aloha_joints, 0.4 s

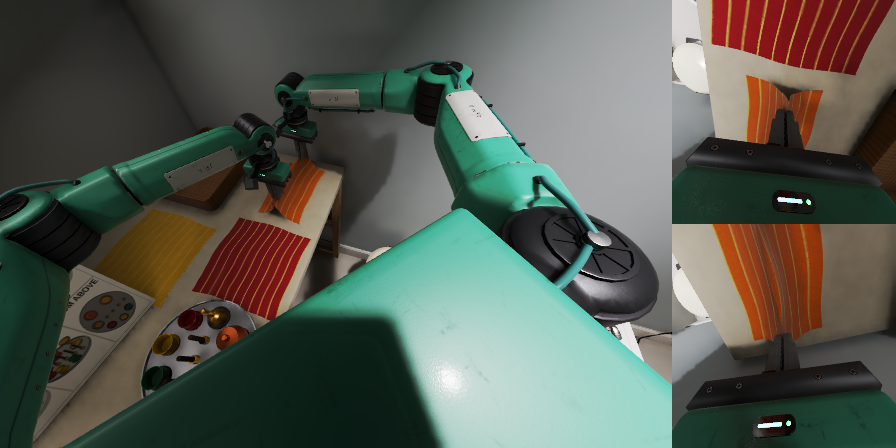R joints 86 37 -97 75 -91 80 -89, 702 -265 840, -1 0 -100, 80 60 -1, 2. L joints 82 1 -93 76 -97 84 -154, 582 -117 840, 0 0 -100, 76 65 0, 2. Torso joints 583. Base. Head -32 57. Camera 116 -39 1360, 46 -29 -84, -53 -85 0
[1.434, 0.017, -1.631, 1.328, -1.692, 1.472, -2.682, 0.02, 1.494, 0.643, -1.686, 1.308, -1.590, 1.404, -1.548, 0.02, 0.583, 0.000, 0.000, 0.000, -0.555, 0.996]

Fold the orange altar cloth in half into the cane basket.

[1.484, 0.030, -1.598, 1.361, -1.652, 1.519, -2.667, 0.00, 1.543, 0.654, -1.665, 1.335, -1.568, 1.463, -1.535, 0.00, 0.583, 0.000, 0.000, 0.000, -0.555, 0.996]
